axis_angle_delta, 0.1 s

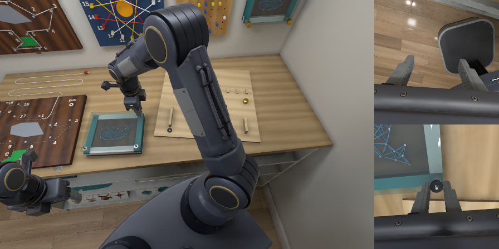R 513 -142 72, 0 0 -100, 84 -55 0, 21. L 311 200 121, 0 0 -100, -35 -94 0, 72. Base. Head -36 58. Camera 28 -40 690, 43 -31 -85, -59 -81 0

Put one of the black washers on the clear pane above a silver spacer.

right position: 0.0 0.0 -0.3; rotation: 0.73 -0.67 0.13 0.1; gripper: 1.9
left position: 0.0 0.0 0.0
base: 0.0 0.0 0.0
head: 0.1 -0.1
